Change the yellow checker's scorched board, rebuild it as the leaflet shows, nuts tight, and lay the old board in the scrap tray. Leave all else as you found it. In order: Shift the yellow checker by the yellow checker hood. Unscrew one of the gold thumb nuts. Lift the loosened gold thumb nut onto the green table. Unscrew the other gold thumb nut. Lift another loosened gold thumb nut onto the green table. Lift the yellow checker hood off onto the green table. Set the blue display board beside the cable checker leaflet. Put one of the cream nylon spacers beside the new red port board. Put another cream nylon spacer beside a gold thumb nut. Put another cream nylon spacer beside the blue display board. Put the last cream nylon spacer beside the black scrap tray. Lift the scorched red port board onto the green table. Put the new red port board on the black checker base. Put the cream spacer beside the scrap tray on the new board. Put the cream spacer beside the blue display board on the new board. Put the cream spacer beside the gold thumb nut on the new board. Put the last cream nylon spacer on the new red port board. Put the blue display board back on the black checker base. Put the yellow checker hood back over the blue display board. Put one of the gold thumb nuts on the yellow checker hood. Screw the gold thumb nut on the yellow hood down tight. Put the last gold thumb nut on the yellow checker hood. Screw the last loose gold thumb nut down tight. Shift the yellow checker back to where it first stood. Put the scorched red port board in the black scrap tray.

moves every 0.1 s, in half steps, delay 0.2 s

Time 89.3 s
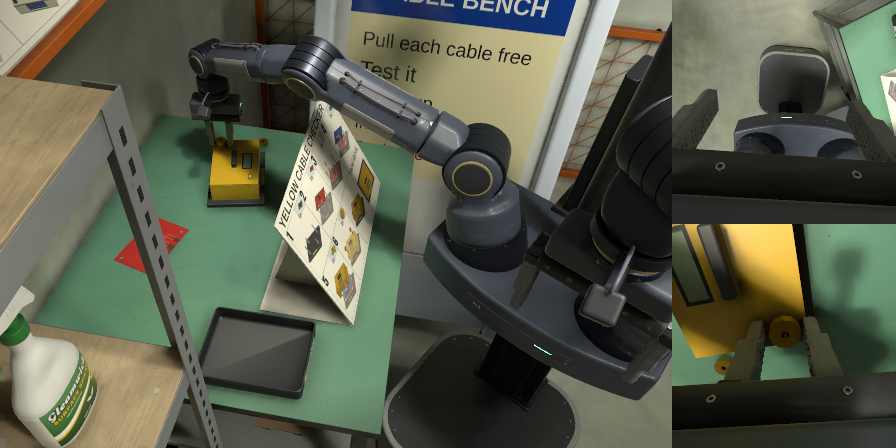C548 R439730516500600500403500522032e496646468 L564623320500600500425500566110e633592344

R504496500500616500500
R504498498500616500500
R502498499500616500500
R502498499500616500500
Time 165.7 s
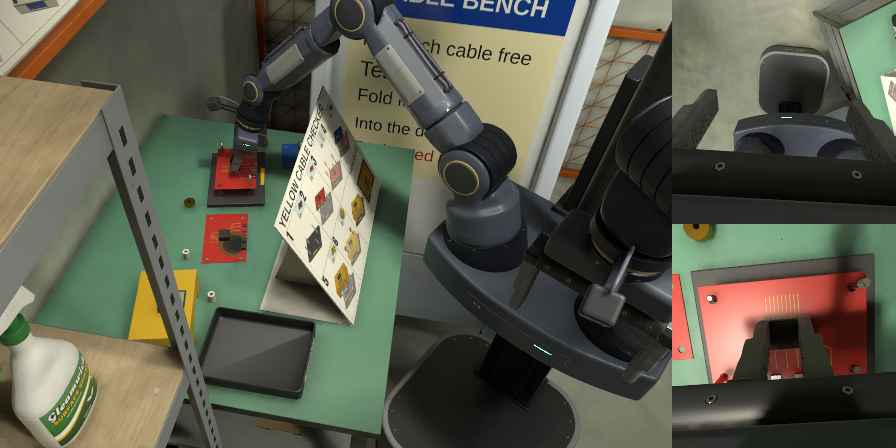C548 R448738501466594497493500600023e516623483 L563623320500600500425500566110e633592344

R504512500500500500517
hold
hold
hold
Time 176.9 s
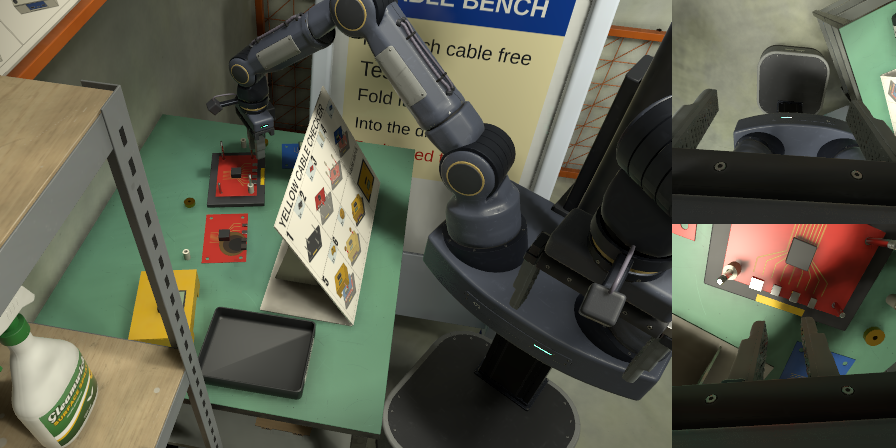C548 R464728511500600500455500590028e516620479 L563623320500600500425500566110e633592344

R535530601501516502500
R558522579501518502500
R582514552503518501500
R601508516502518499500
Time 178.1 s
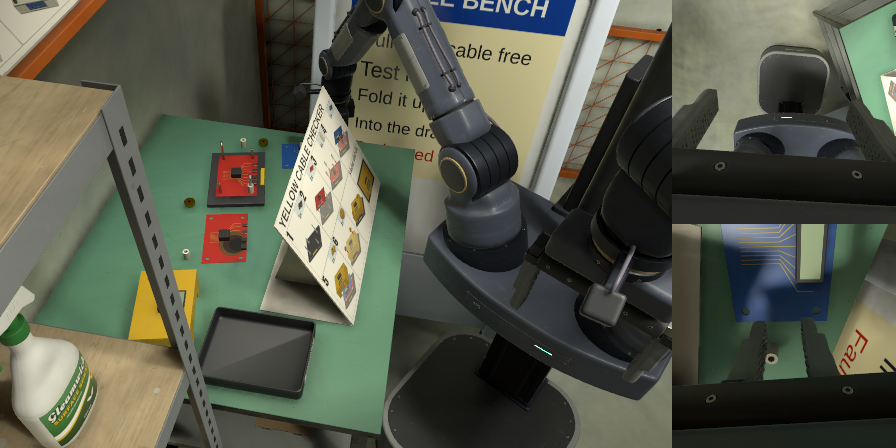C548 R515739527499600500490500599028e533614489 L564623320500600500425500566110e633592344

hold
hold
hold
hold
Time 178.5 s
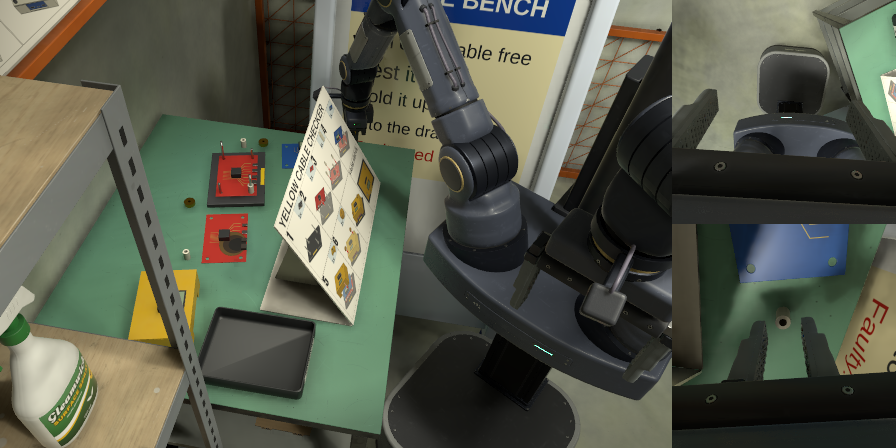C548 R519739527499600501492499600028e534613489 L564623320500600500425500566110e633592344

hold
R502500499
hold
hold
hold
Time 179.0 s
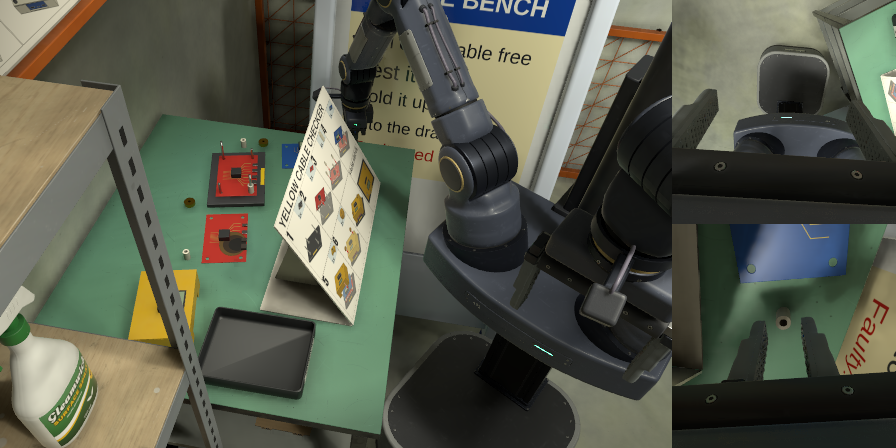C548 R519739527499600500492500600028e534614489 L564623320500600500425500566110e633592344

R502512499500502500500
R502526499
R502532499
R502526499500500500500
R502514499
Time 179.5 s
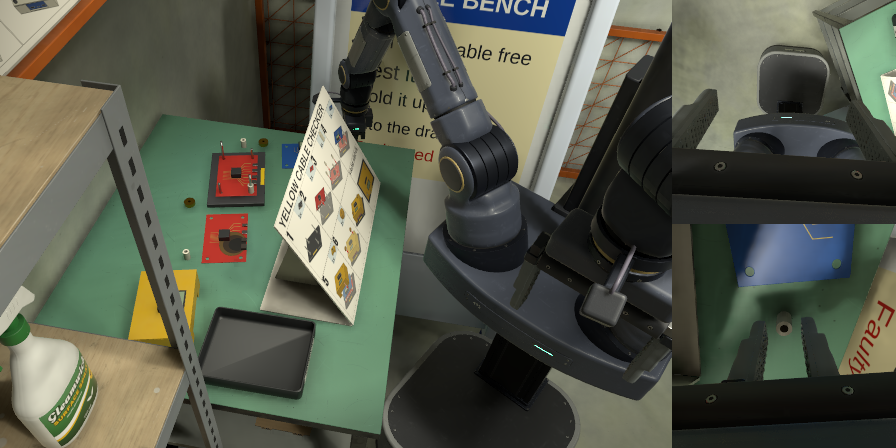C548 R519745527500600500493500600028e533617492 L564623320500600500425500566110e633592344

hold
R502498499500500500500
R502498499500500500472
hold
hold
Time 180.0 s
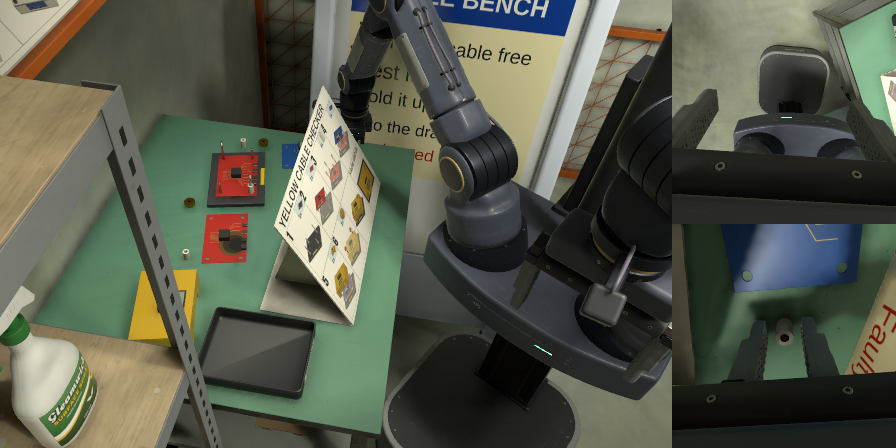C548 R519746526500600500492500600028e532618492 L564623320500600500425500566110e633592344

hold
hold
hold
hold
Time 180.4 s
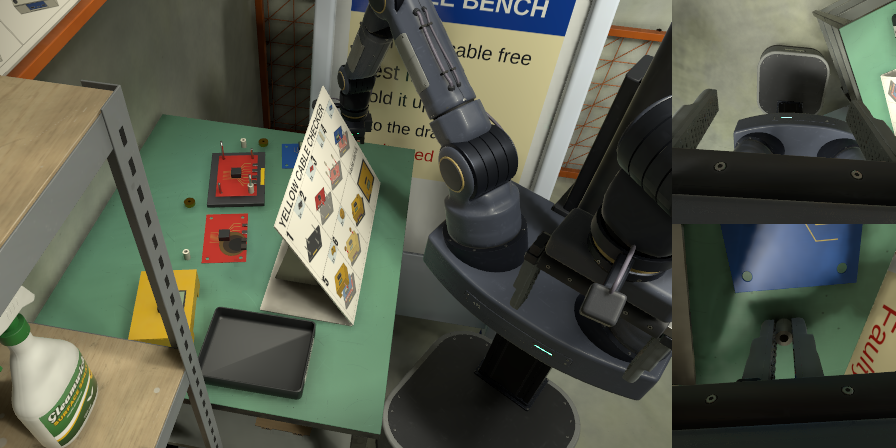C548 R519746526500600500493500600013e532618492 L564623320500600500425500566110e633592344

hold
R503494501
R498488501
R482468504
R461448507
R435440513
R414444514
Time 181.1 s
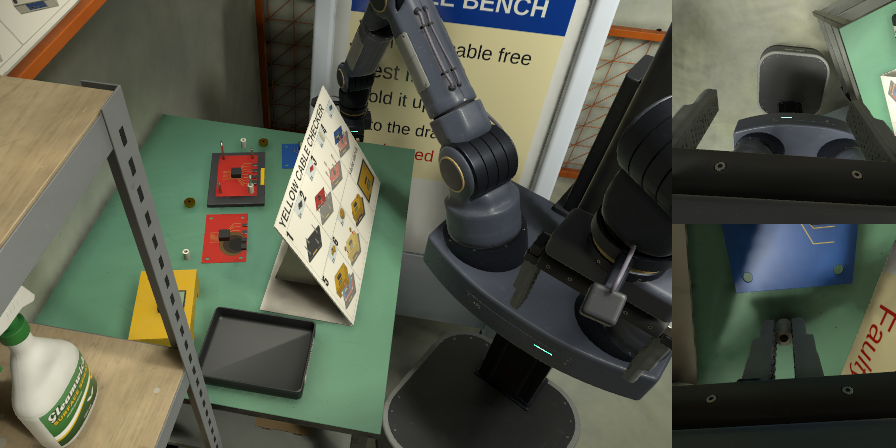C548 R515740527500600500493500600013e532615489 L564623320500600500425500566110e633592344

R402450518
R401456516
R402466504
R401478492
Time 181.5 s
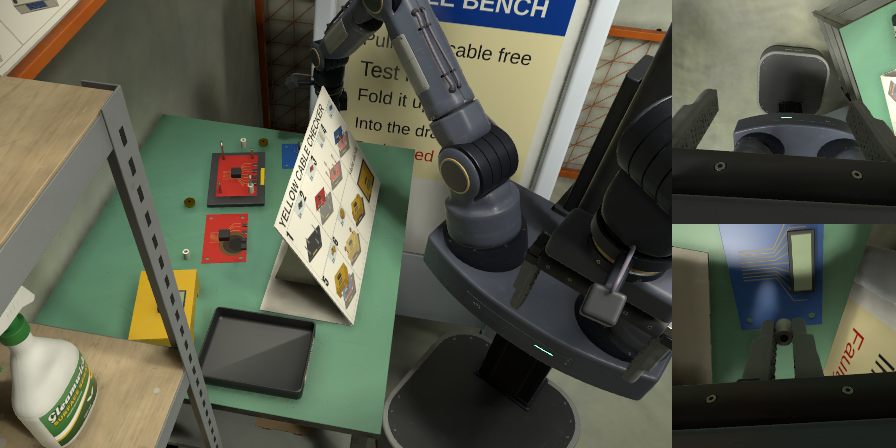C548 R495730531500600500493500600013e527616485 L563623320500600500425500566110e633592344

R401498474e463532498
R403512460
R406518452
R410516450
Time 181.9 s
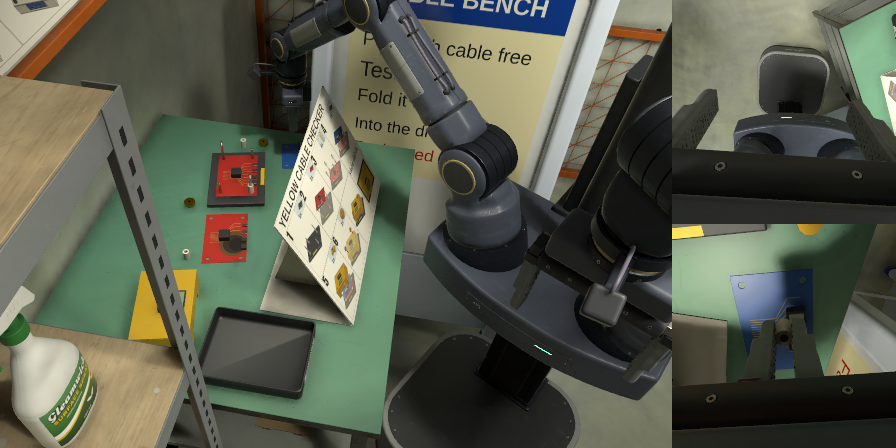C548 R477728528500600500493500600013e519622484 L564623320500600500425500566110e633593344

R427514459
R445510469
R473504484
hold
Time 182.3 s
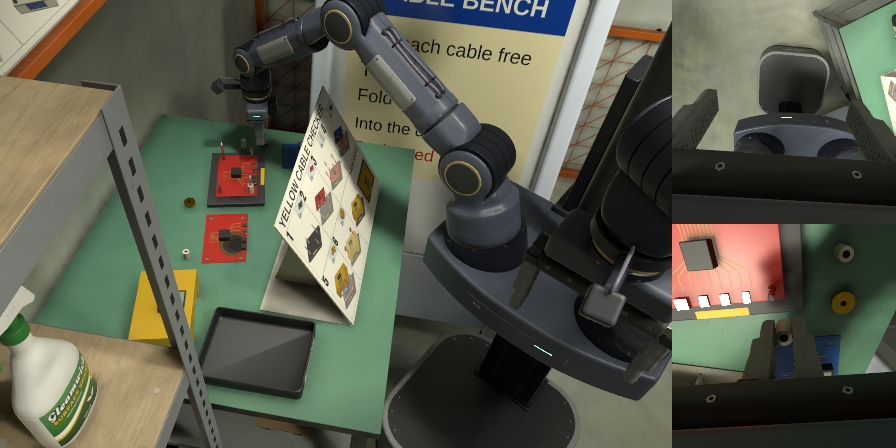C548 R458732518500600500493500600013e511629481 L563623320500600500425500566110e633593344

R503498501
hold
hold
R502502499
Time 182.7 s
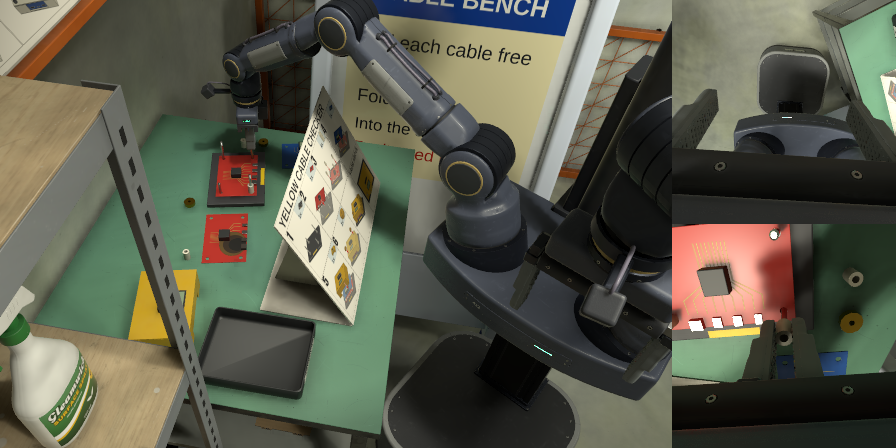C548 R457732517500600500493500600013e510629481 L564623320500600500425500566110e633593344

R502504499
R502504499
R503504501
R503504501
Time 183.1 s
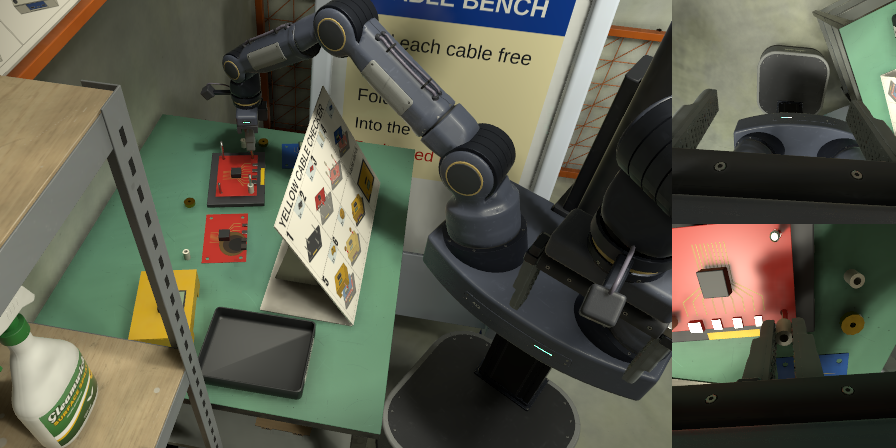C548 R457733517500600500492500600013e510630481 L564623320500600500425500566110e633593344

R503506501
hold
hold
hold
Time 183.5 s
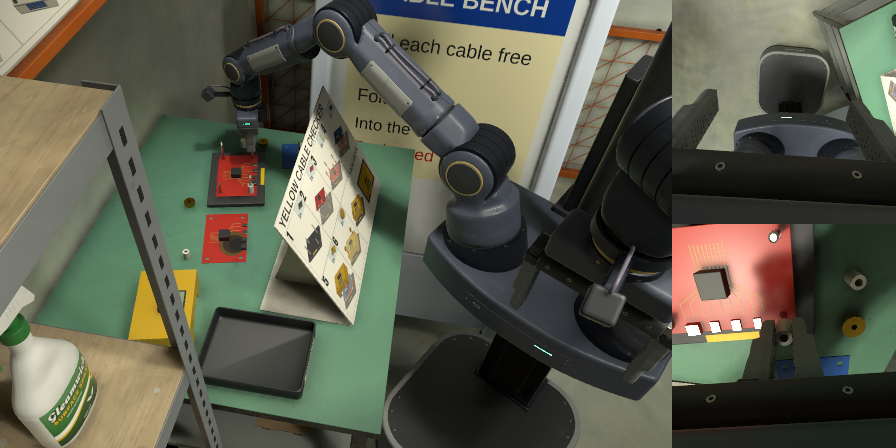C548 R457734517500600500492500600013e510630481 L564623320500600500425500566110e633593344

hold
R502508499
R502520499
R502528499
R503526501
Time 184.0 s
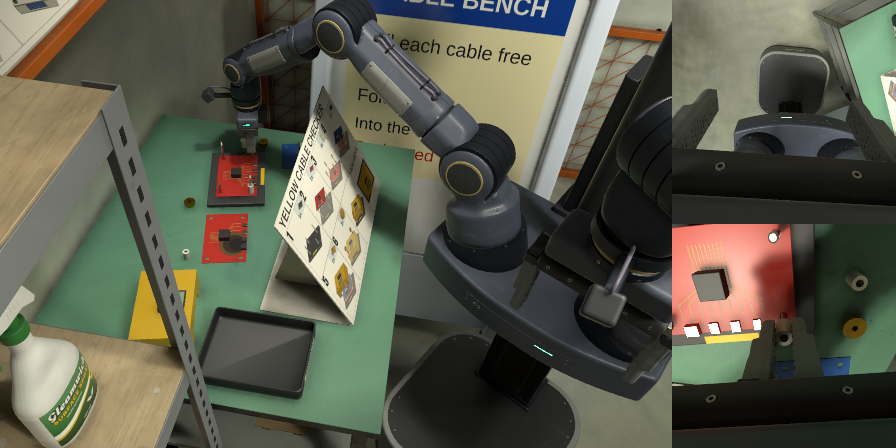C548 R457736517500600500492500600013e509632481 L564623320500600500425500566110e633593344

R503518501
R503508501500500500515
hold
hold
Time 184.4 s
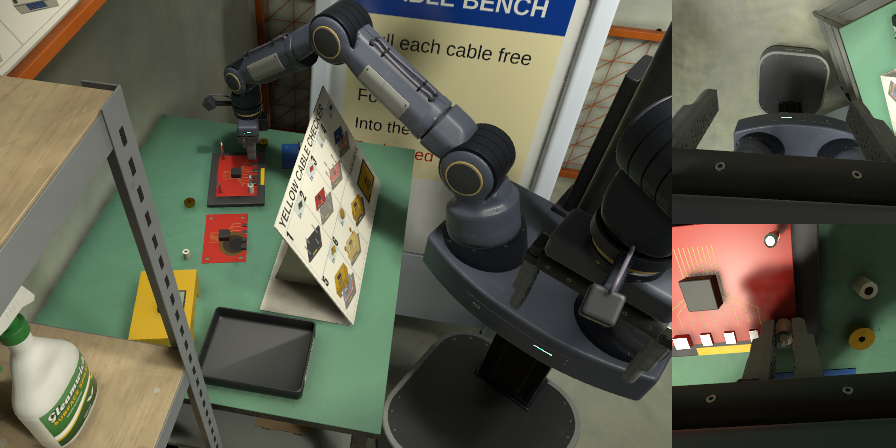C548 R457740517500600500493500600013e508634482 L563623320500600500425500566110e633593344

hold
hold
hold
hold
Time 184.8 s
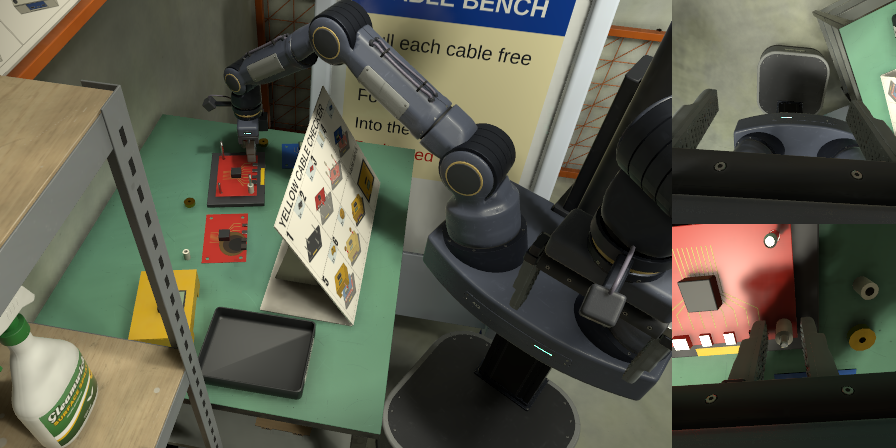C548 R456741517500600500492500600028e508634482 L564623320500600500425500566110e633593344

R502498499
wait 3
R503472501
R501448506
R489442532
R476460560
R468494577
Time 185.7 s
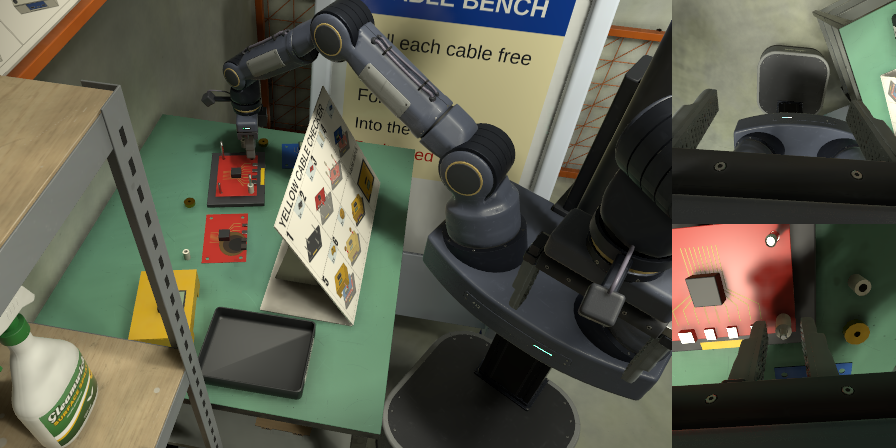C548 R455733520500600500492500600028e509632482 L564623320500600500425500566110e633593344

R469526575
R482542551
R494542525
R501526506
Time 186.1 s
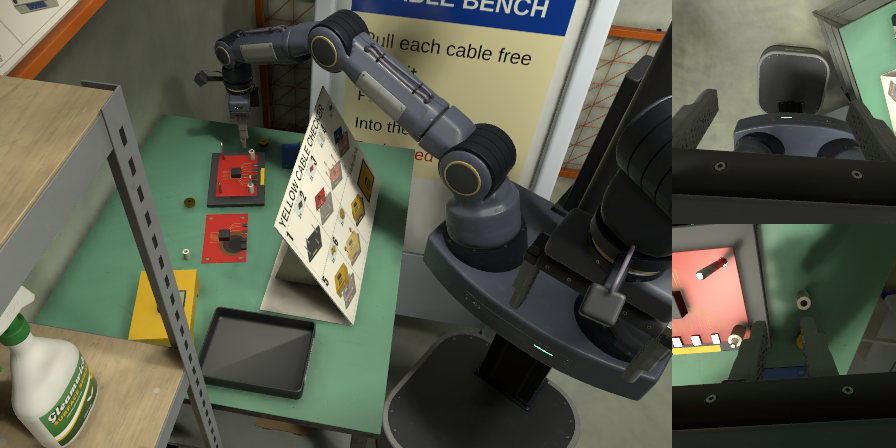C548 R449736534501600499492501600028e506648489 L563623320500600500425500566110e633593344

hold
hold
hold
R503512501
